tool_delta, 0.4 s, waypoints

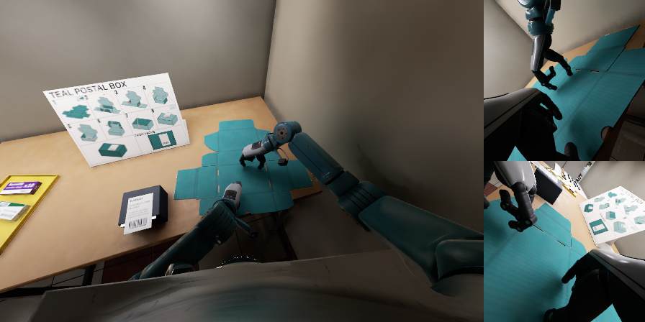R 41 552 380, 1 100 0, -98 1 21, 32, tips 15 14 124, 15 79 125, 6 43 74. L -21 557 224, 2 99 12, -14 12 -98, 28, tips 16 -18 106, 16 -76 107, 6 -44 74. Base. Head -6 54. Camera 1415, 0 81 59, 100 0 0

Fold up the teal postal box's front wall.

R500501512500500500501t500499500i500501500m500500500 L500500500500500500499t500500500i500500501m500500500
